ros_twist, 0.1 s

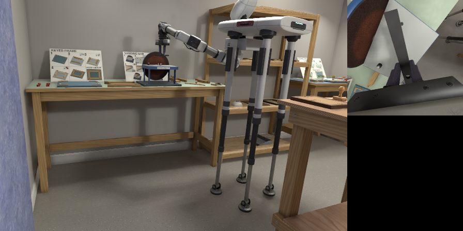R 686 364 1081, 0 -1 -100, -86 -50 0, 25. Base. Camera -1113 1621 1111, 76 -60 -25, -61 -79 5

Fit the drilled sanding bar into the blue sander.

twist: {linear: {x: 0.051, y: 0.000, z: -0.128}, angular: {x: 0.00, y: 0.00, z: 0.00}}
gripper: {position: 0.000}
cmd_vel: {linear: {x: -0.002, y: -0.003}, angular: {z: 0.00}}
